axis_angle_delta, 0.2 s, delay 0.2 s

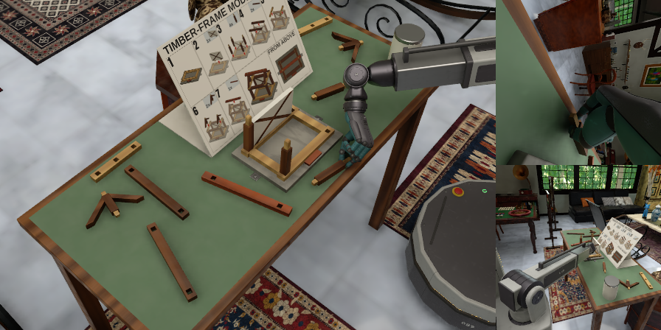R 569 450 16, 27 59 -76, -91 42 0, 0, tips 15 36 122, 16 61 122, 6 36 87, -9 31 78, -19 32 70. Base. Camera 394 1438 1188, 27 -57 -78, -90 -44 0

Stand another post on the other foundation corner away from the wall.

position: 0.1 0.1 0.6; rotation: -0.93 0.36 -0.01 0.8; thumb: 0.1 0.8 -0.4; index: 0.0 -0.2 -0.1; middle: 0.0 -0.2 -0.4; ring: 0.0 -0.1 -0.4; little: 0.2 -0.1 -0.4
